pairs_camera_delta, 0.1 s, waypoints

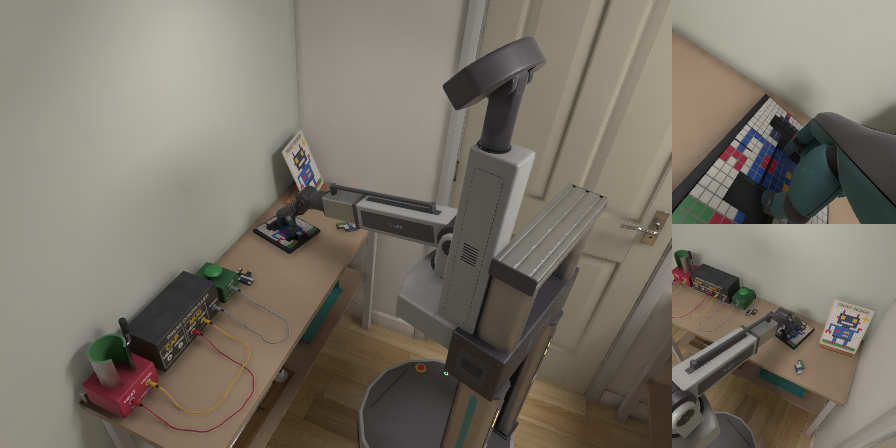R -192 24 1911, 2 78 63, -75 -40 52, 24, tips 15 16 122, 16 77 123, 7 33 70, -8 28 64, -17 31 56. Base. Camera 1227, 1 -79 -62

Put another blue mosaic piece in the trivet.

position x=+0 y=+0 z=+0 grip=-14 thumb thumb_x=+0 thumb_y=-1 thumb_z=+0 index index_x=-1 index_y=-1 index_z=+0 middle middle_x=+0 middle_y=+0 middle_z=+0 ring ring_x=+1 ring_y=+0 ring_z=+0 little little_x=+1 little_y=+0 little_z=+0 | base forward=+0 left=+0 turn_left=+0.0
